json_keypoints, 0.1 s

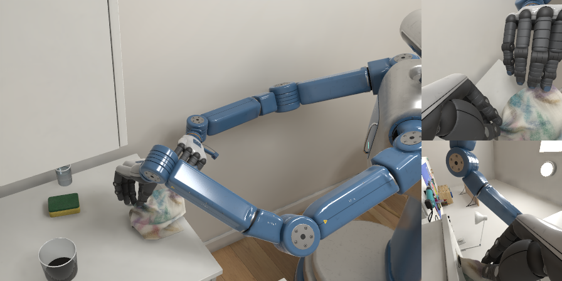R 787 423 67, 28 85 -45, -49 53 69, 0, tips 21 56 178, 31 73 179, 6 70 178, -18 70 173, -40 73 155. L 882 523 80, 14 10 -99, -64 77 -1, 0, tips 20 -59 176, 31 -73 179, 5 -72 177, -18 -70 173, -39 -73 155. Camera 465 1551 1206, 15 -77 -62, -97 -23 5
{"right": {"points": [753.1, 321.9, 121.5, 791.8, 418.1, 60.3, 781.9, 428.8, 74.1], "thumb": [20.8, 56.4, 177.8], "index": [30.9, 72.8, 178.9], "middle": [5.7, 69.6, 177.6], "ring": [-17.9, 70.2, 172.8], "little": [-39.6, 73.0, 155.4]}, "left": {"points": [865.5, 511.2, 198.0, 875.4, 531.0, 79.6, 888.1, 515.5, 79.8], "thumb": [19.6, -58.9, 176.4], "index": [31.3, -73.1, 178.9], "middle": [5.3, -72.1, 177.1], "ring": [-17.6, -70.3, 172.8], "little": [-38.7, -72.9, 155.2]}}

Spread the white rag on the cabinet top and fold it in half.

{"right": {"points": [739.4, 346.7, 168.1, 787.8, 434.5, 101.4, 777.0, 446.9, 112.9], "thumb": [23.8, 85.4, 166.8], "index": [27.9, 56.8, 172.9], "middle": [6.7, 63.6, 174.6], "ring": [-17.9, 70.6, 172.8]}, "left": {"points": [866.1, 530.1, 227.1, 876.1, 550.5, 108.8, 889.3, 535.5, 109.0], "thumb": [25.3, -89.5, 162.5], "index": [28.0, -53.3, 170.7], "middle": [6.6, -64.5, 173.2], "ring": [-17.6, -70.9, 172.8], "little": [-38.6, -72.8, 155.2]}}
